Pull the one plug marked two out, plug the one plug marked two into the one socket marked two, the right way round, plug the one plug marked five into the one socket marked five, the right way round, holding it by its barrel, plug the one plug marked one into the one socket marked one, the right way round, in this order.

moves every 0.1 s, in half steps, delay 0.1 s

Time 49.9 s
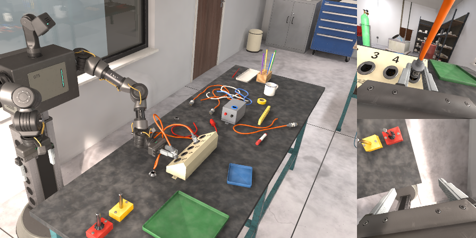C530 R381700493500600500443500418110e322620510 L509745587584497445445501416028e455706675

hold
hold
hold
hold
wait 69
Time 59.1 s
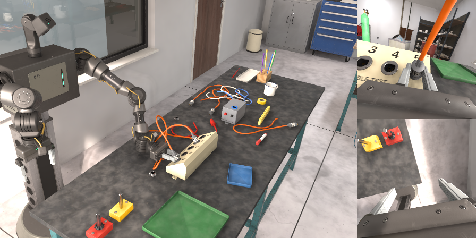C530 R381700493500600500443500418110e322620510 L512750586584498446446501416028e452711673

hold
hold
L496494501499500499526
hold
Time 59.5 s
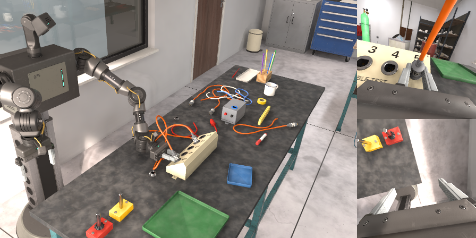C530 R381700493500600500443500418110e322620510 L512750586584498446446501416028e452710673

hold
hold
L497502503
L474502516503500503500
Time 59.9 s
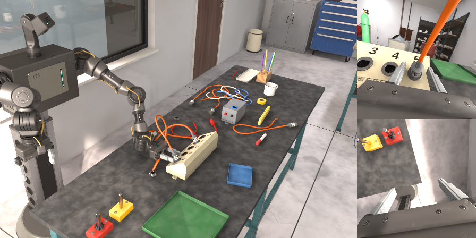C530 R380700493500600500443500418110e322620510 L511749586584497446446501416054e452710673

L446500533504502507500
L423492544504504510500e513496551
L410482550503506511500e507510565
L408470549501510516500e503516578
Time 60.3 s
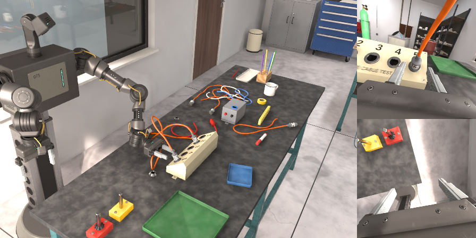C530 R381700493500600500443500418110e322620510 L499748593583504444444500417054e455709684

L409458543497512520500e501514585
L417440535492516524500e507492577
L426428530490518527500e518464568
L440420521487518529500e526440564
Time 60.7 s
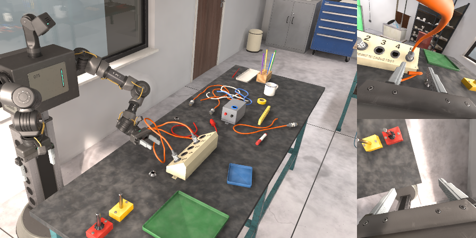C530 R381700493500600500443500418110e322620510 L482740601577515437438490422054e456710697

L453418517485520531500e528418567
L467420509484520529500e528398567
L477424508485518528500e524392560
L489454505490510518500
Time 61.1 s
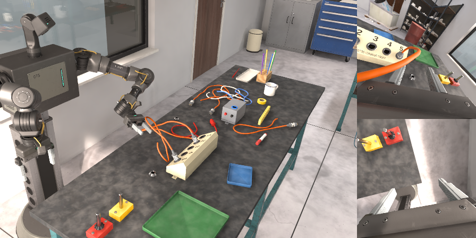C530 R381700493500600500443500418110e322620510 L471724604563523426433469433054e461694710

L494482503
hold
hold
hold
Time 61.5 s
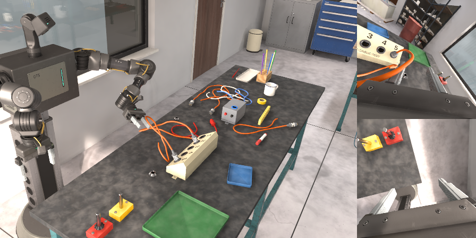C530 R381700493500600500443500418110e322620510 L470718605558524422433460438054e463686715

hold
L501498501
L501498501
hold
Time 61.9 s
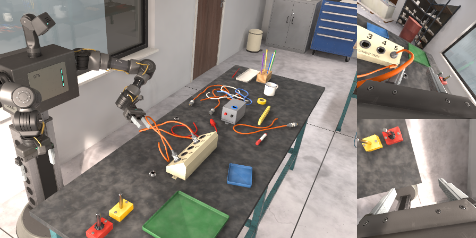C530 R381700493500600500443500418110e322620510 L470718605558524422433460438054e463685715

hold
hold
L472480482
L448458466
L457438467501502501500
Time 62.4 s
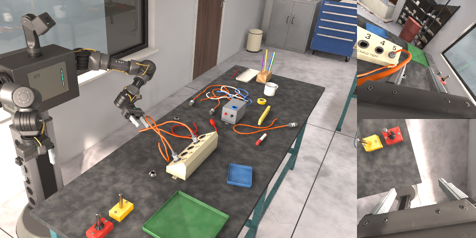C530 R381700493500600500443500418110e322620510 L466715603558524422433460438054e463686713

L482424476e522392476
L506418489e514336489
L520426500e502322496
L528440509e489352505
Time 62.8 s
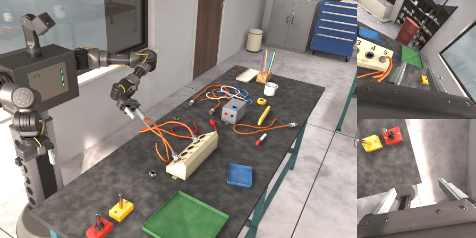C530 R381700493500600500443500418110e322620510 L464699598557524422432460438054e466668707

L521464510e487412507
L508488506e493464501
Le497488494
L501502499500500500500
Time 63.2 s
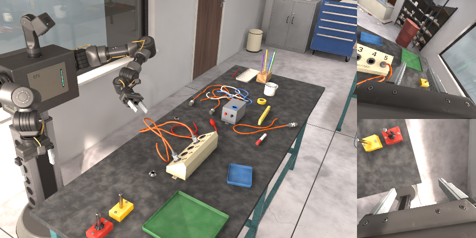C530 R381700493500600500443500418110e322620510 L467692600557524422432460438054e464648708

hold
hold
hold
hold
B500500504
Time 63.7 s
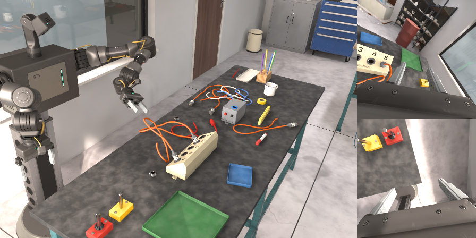C530 R381700493500600500443500418110e322620510 L467693600557524422432460438054e464649708

B500500512
B500500522
R503498503 L501500504 B500500531
B500500538
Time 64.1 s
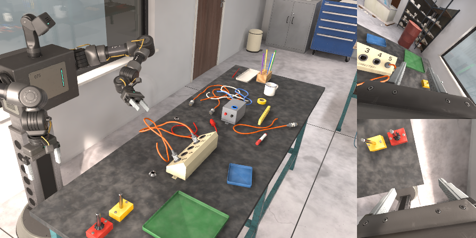C530 R388700496500600500447500415110e327620510 L469693606561524425435461435054e462649713

L501500504 B500500546
R501500501 B500500553
R501500501 B500500560
L500500503 B500500564
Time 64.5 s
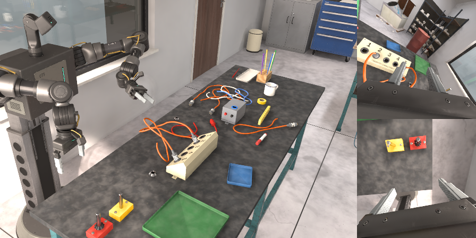C530 R411700508500600500460500408110e347620513 L475693629571524434446460426054e453649733

L500500503500498500500 B500500570
R500498503 B500500575
B500500576
L499498501 B500500579
